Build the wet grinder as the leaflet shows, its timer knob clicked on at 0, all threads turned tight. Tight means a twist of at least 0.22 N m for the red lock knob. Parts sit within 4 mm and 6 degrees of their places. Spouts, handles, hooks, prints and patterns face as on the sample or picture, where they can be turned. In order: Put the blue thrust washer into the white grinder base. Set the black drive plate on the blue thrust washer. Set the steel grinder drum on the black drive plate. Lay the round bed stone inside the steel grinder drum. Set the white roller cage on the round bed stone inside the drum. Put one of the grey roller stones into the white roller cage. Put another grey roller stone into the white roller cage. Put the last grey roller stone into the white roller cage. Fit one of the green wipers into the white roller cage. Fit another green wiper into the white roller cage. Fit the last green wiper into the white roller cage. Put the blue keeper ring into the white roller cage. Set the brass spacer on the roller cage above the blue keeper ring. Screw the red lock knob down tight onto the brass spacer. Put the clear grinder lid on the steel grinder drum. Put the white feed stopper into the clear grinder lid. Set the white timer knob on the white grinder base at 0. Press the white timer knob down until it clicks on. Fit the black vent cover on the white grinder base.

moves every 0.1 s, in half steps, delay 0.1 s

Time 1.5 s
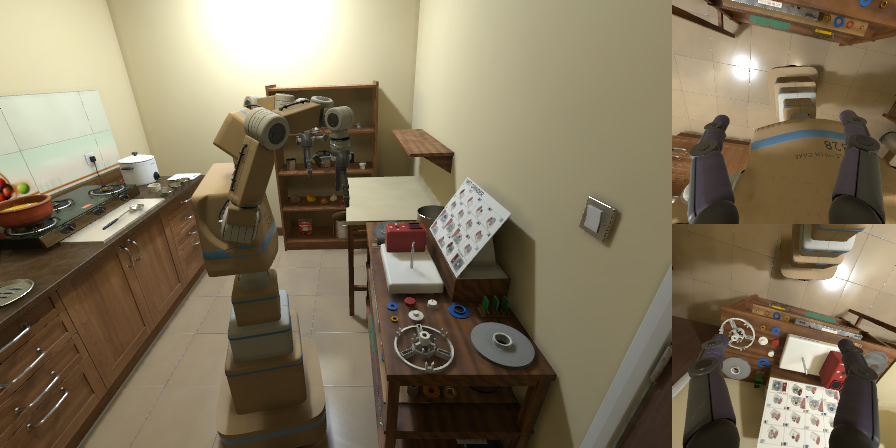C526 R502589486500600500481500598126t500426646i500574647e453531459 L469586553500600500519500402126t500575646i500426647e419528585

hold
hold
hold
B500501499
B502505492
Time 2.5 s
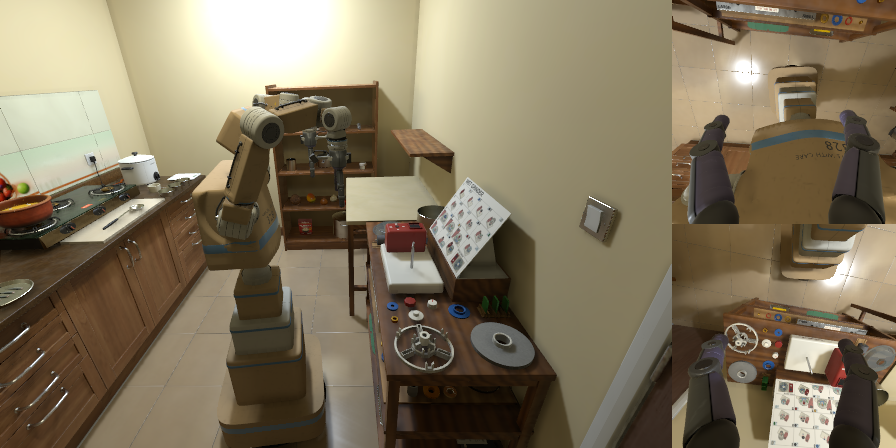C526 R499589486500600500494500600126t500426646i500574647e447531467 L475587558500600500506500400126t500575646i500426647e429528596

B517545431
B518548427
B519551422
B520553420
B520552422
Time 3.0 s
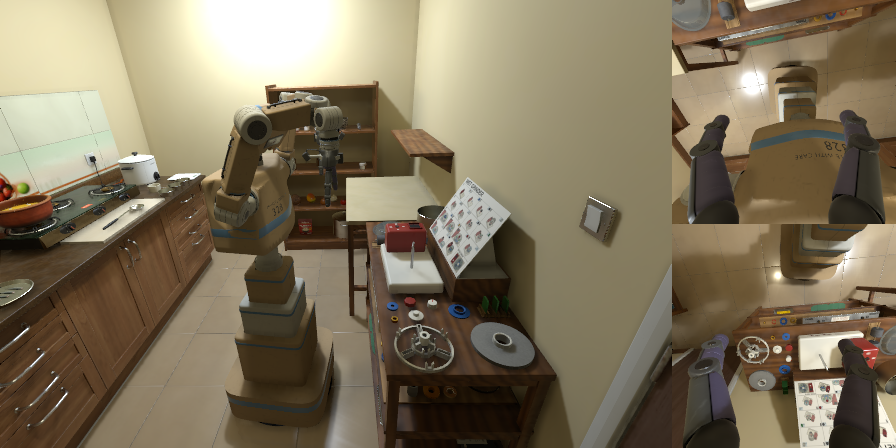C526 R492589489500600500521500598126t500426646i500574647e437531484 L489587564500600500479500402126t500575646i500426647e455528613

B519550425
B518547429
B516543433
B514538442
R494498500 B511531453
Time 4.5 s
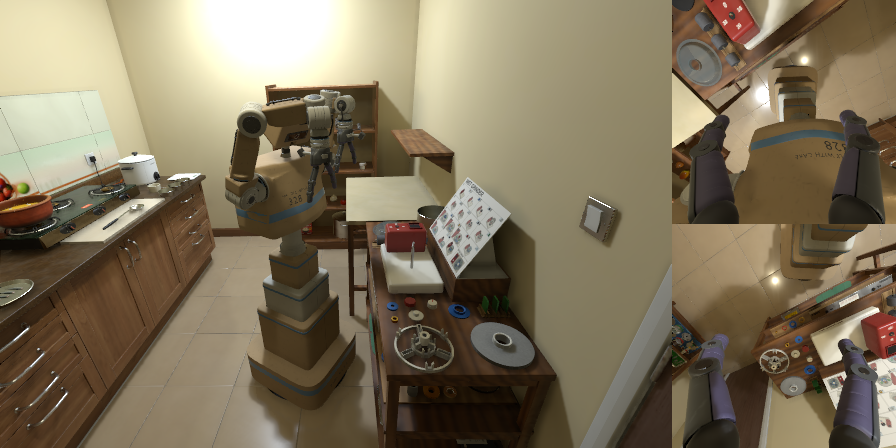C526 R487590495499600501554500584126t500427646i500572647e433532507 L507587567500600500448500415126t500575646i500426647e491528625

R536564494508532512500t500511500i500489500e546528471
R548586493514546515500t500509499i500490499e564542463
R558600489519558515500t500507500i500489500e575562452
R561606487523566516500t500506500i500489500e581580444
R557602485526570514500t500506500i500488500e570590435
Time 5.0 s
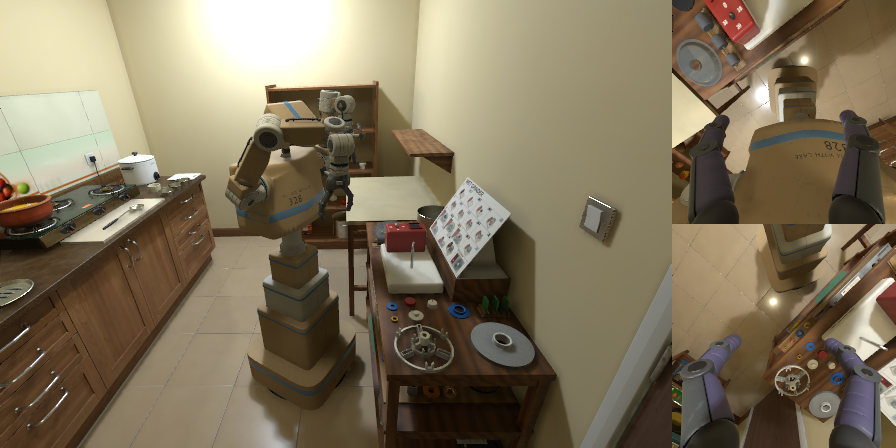C526 R500613493489598518584500554093t500443646i500553647e450545498 L508587567500600500448500415126t500575646i500426647e491529625

R554600485529572511500t500506500i500489500e552596424
R551596485530572505500t500507500i500489500e530600415
R553598486532574503500t500508500i500490500e512610407
R550596486533574497500t500508500i500495500
R549592488531574493500t500508500i500496500
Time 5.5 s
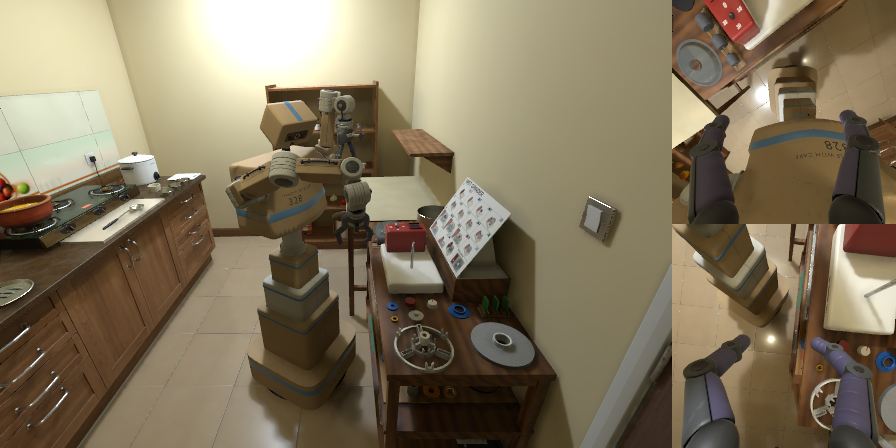C526 R514640490503588548600501492067t500455646i500538647e457571476 L507587567500600500448500415126t500575646i500426647e492528625

R549592488532576490500t500508500
R549590488530574486500t500502500i500491499
R553594489528576480500t500518496i500469491
R556594489525576477500t500507499i500491498
R560598491522576474500t500499501i500510502
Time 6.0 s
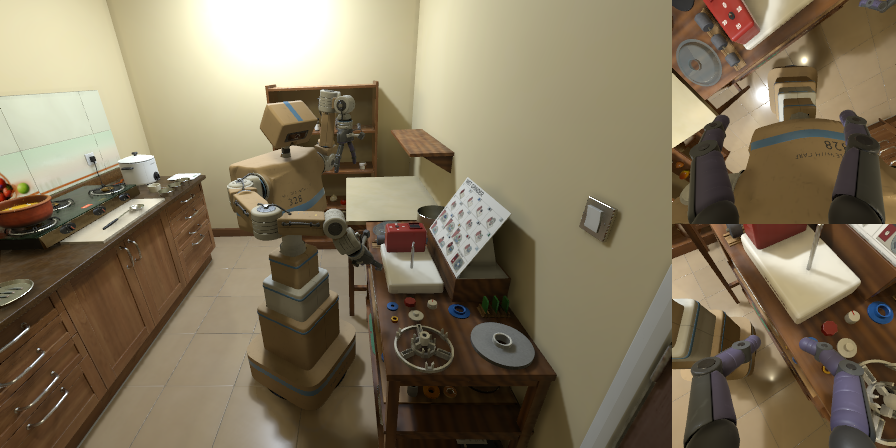C526 R529665488547571552573501432030t500471644i500517643e441606458 L507586567500600500448500415126t500575646i500426647e492528625

R562598494518574472500t500493502i500518504
R560594496514568471500
R551586496509558475500e485600536
R537564496505540482500
R526540498502526487500
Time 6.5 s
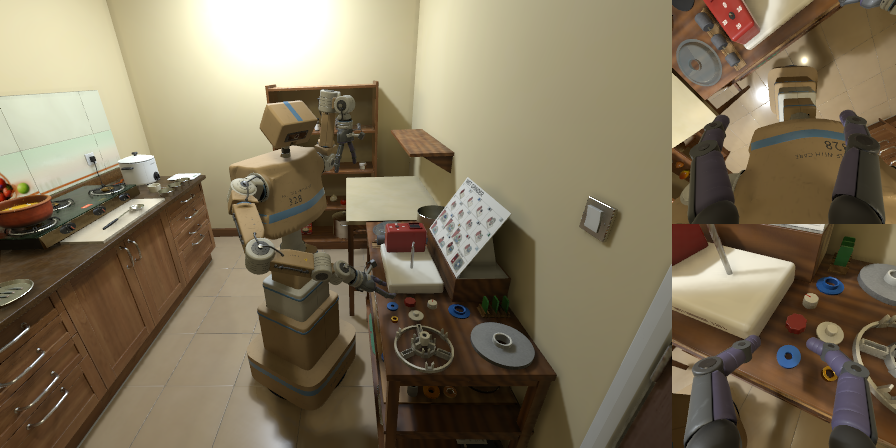C526 R544688486581553526530501404054t500464646i500535646e434633463 L507586567500600500448500415126t500575646i500426647e492528625

R514518501
R504504499
hold
hold
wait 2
R498494504
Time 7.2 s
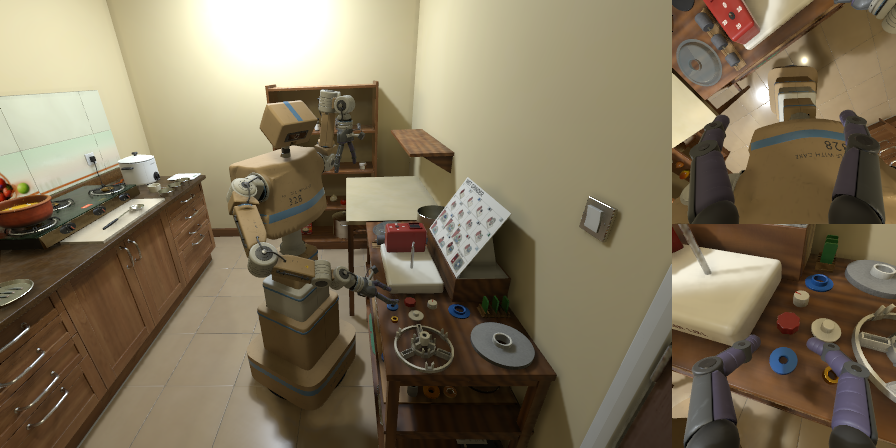C526 R546691485584550521524501403055t500464646i500535646e435636466 L507587567500600500448500415126t500575646i500426647e492528625

R500492506
hold
hold
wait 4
R499516501499500499500
R499536501499502499500
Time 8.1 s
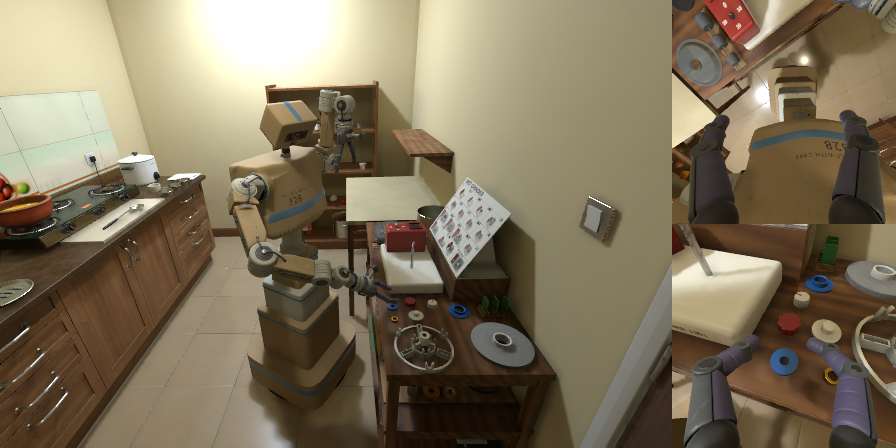C526 R546691485584550521524500403055t500464646i500535646e435636466 L507586567500600500448500415126t500575646i500426647e492528625

R497550503
R499550501
R499540501
R499524501499500499500
R497510503
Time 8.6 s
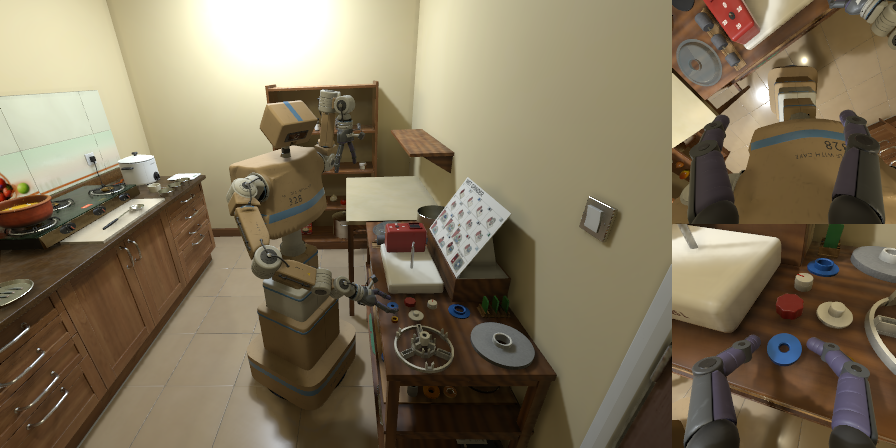C526 R546703485584550520523500403055t500464646i500535646e437642471 L507586567500600500448500415126t500575646i500426647e491528625

R498500504
hold
hold
Rt500505500i500495500
hold
Rt500505500i500495500
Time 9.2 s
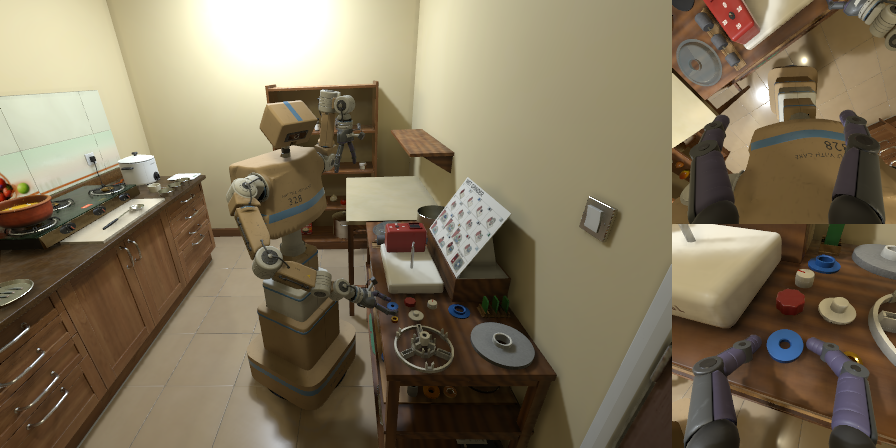C526 R546703485585549520523500403049t500467646i500532647e437642472 L507586567500600500448500415126t500575646i500426647e492528625

Rt500505500i500495500
Rt500505500i500495500
Rt500506500i500495500
Rt500506500i500495500
Rt500504499i500496499
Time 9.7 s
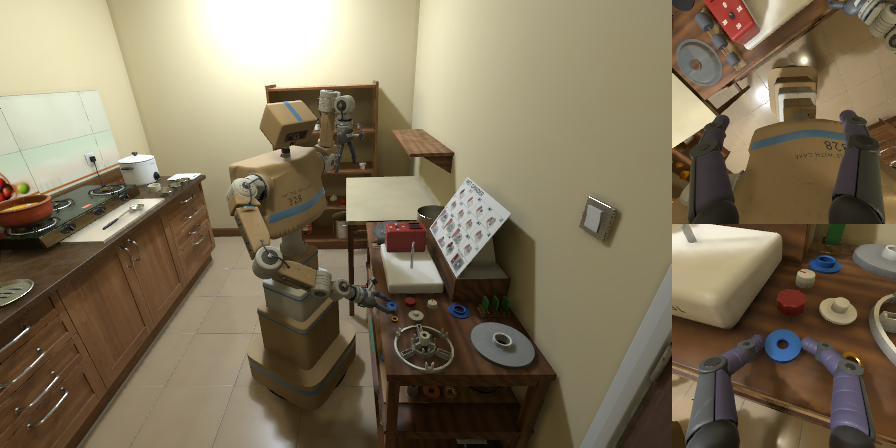C526 R546703485585549521524500403041t500470647i500528647e437642472 L507587567500600500448500415126t500575646i500426647e492528625

Rt500506498i500491498
Rt500507498i500490497
Rt500509498i500489497
hold
Ri500490498
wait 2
R497488500
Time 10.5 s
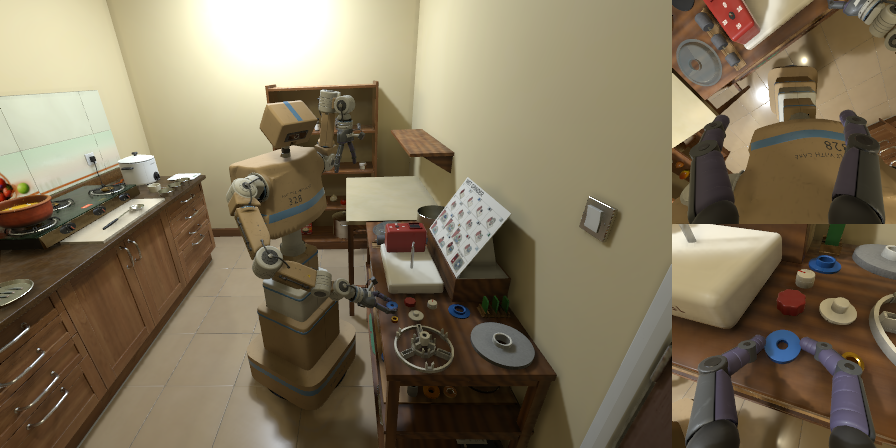C526 R546703485585549520523500403040t500471646i500526647e437642472 L507587567500600500448500415126t500575646i500426647e492528625

R497474500
R501454501t500507499i500491498e497476479
R501442501t500504499i500494499
R498432504
R498426504
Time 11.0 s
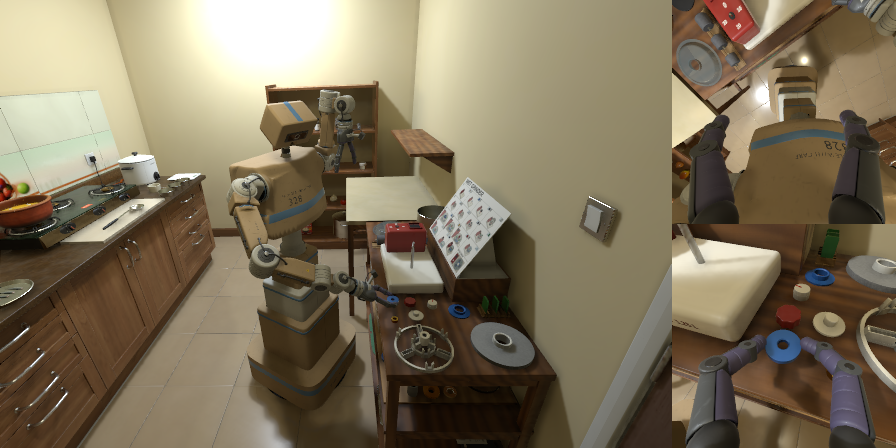C526 R546693485585549520523500403040t500471646i500527647e434637466 L507586567500600500448500415126t500575646i500426647e491528625

R500428503i500494498
R500440503501500499500
R500456503
R500468503
R500480503
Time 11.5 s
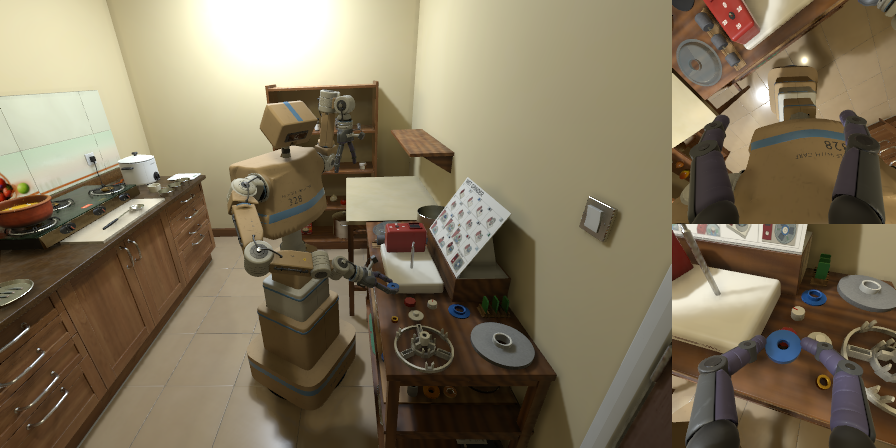C526 R546679485585549520523500403040t500471646i500527647e432632462 L507586567500600500448500415126t500575646i500426647e491528625

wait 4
R498498504
R498500504
hold
hold
hold
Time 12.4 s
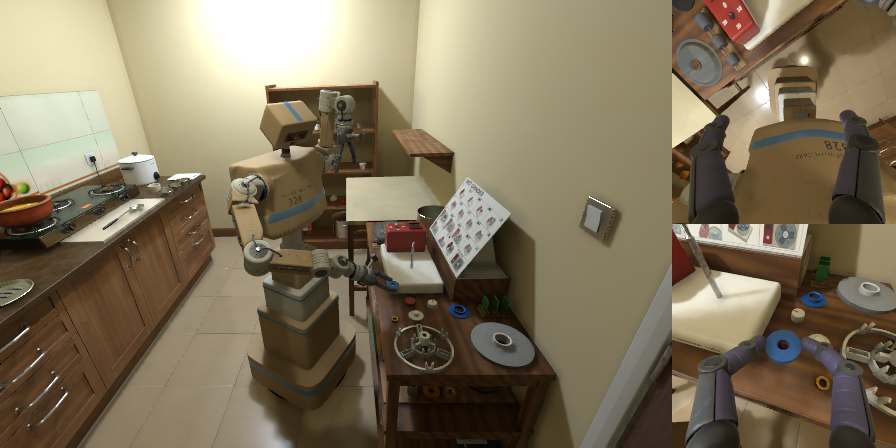C526 R546679485585549520523500403040t500471646i500527647e432632462 L507586567500600500448500415126t500575646i500426647e491528625

B503497504
B511488517
B522478532
B528473540
B527473539
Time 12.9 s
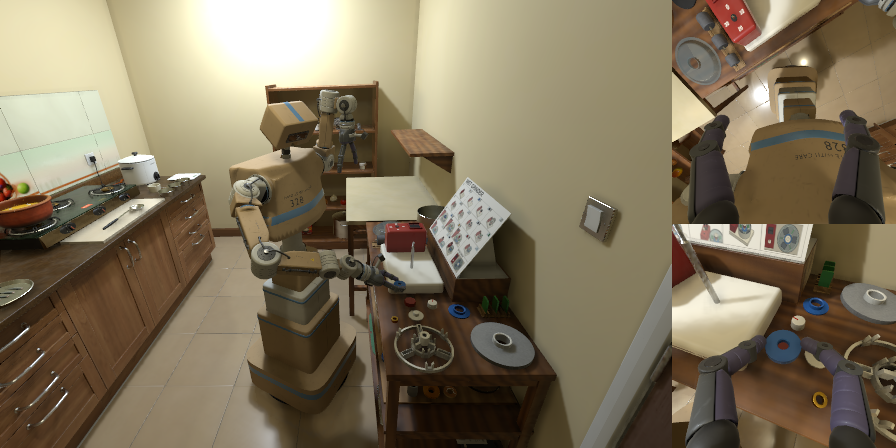C526 R557679484583549527530500405040t500471646i500527647e445632452 L511587562500600500455500411126t500575646i500426647e491529618

B521479530
B510490514
hold
hold
hold
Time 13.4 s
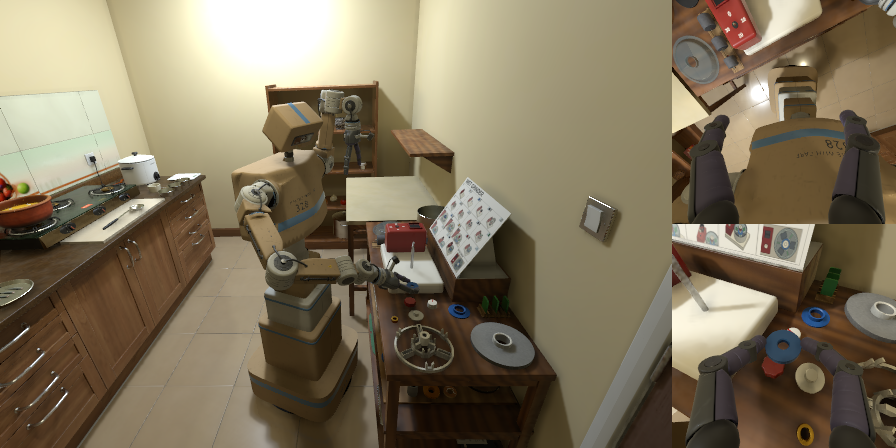C526 R563678484582549531536500407040t500471646i500527647e454632445 L514586560500600500459500409126t500575646i500426647e491528615

R500500494500500500500
hold
hold
hold
hold
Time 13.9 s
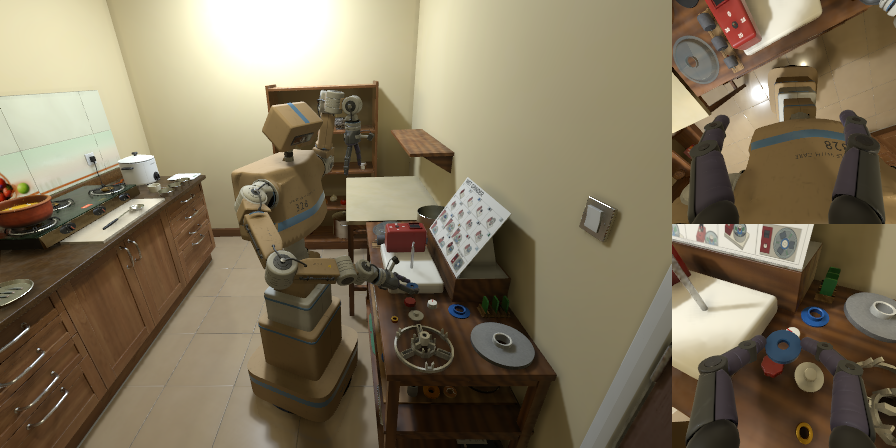C526 R563679483582549531536500407040t500471646i500527647e453632445 L514586558500600500459500409126t500575646i500426647e491528614

hold
R498496504
R501488516500498500500
R502478531500494500500
R502464550500488500500
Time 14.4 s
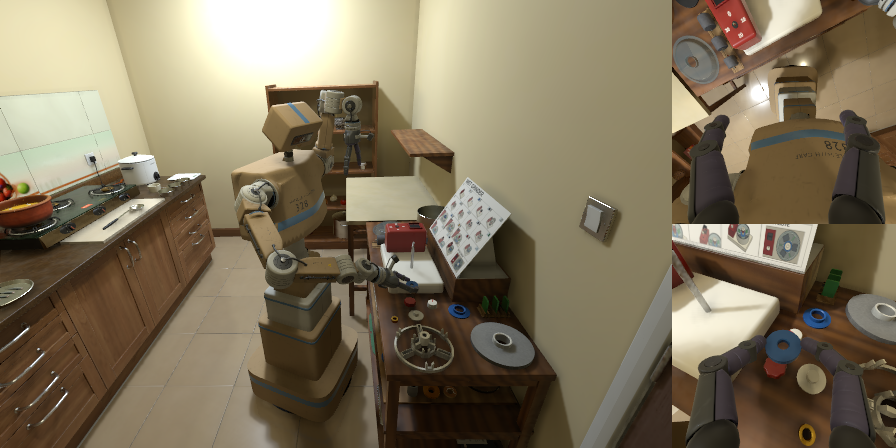C526 R564677486581549533537500407040t500471646i500527647e454631445 L514587558500600500459500409126t500575646i500426647e491528613

R502454564500482500500
R504446575500476500500
R505442585500470500500
R507440587500470500500e550460516
R505440585500470500500e552460520
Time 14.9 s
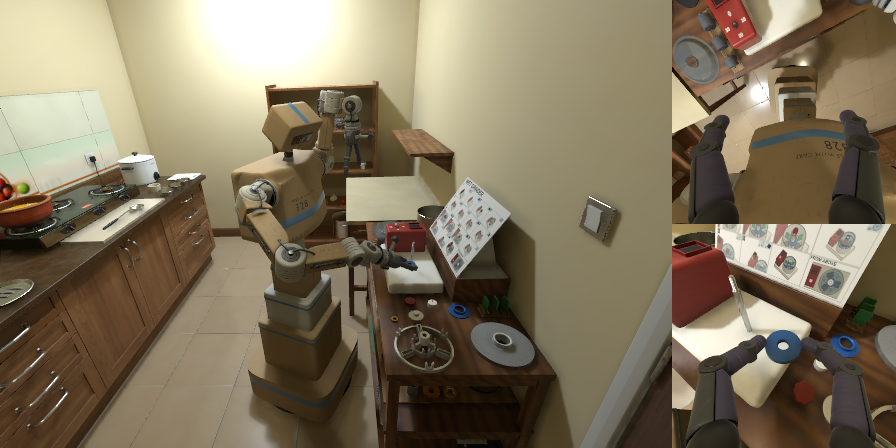C526 R565664505572548549556500417040t500471646i500527647e463625448 L514587558500600500459500409126t500575646i500426647e491528613

R506446577499474501500
R505454564500480500500
R501466548500488500500
R499476534500492500500
R499486517
